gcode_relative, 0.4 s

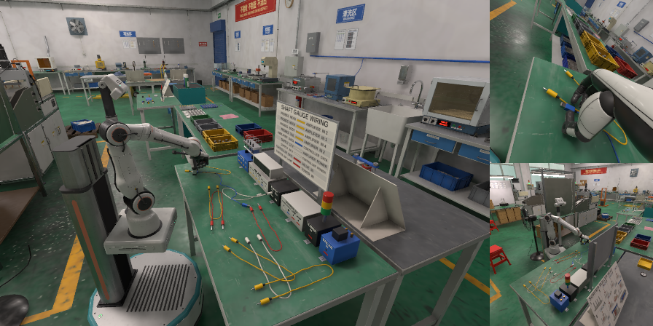R 285 392 825, -4 9 -99, 10 99 9, 10, tips 24 44 154, 25 89 157, 9 61 105, -14 57 93, -31 56 83. Base. Camera 540 -1045 1554, 4 91 -42, 100 -4 0

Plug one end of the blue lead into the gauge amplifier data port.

G91 G1 X-9.0 Y7.1 Z37.2 A-1.1 B5.7 C-5.6 S9.0
